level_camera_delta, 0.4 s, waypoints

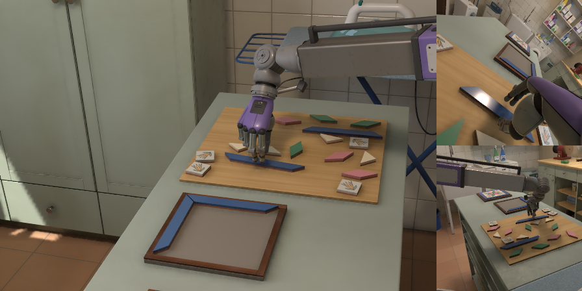R 75 773 1371, 0 100 0, -40 0 -92, 33, tips 15 23 122, 24 72 123, 6 72 123, -9 31 78, -18 32 70. Base. Camera 814, -2 48 88, 100 4 0

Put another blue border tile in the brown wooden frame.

R500518499501500501501t500500500i500500500m500500500r500500499l501500500 B500500500
